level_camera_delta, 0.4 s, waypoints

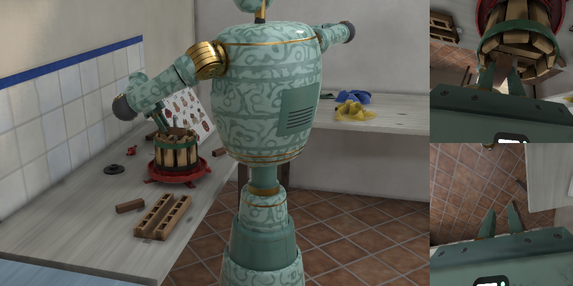R 280 492 2130, 0 100 1, -96 0 29, 23. L -211 602 1779, 48 86 -15, 29 0 96, 25. Base. Camera 821, -1 35 94, 100 2 0

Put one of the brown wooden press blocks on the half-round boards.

R500500500 L503530504500500500475 B500500500
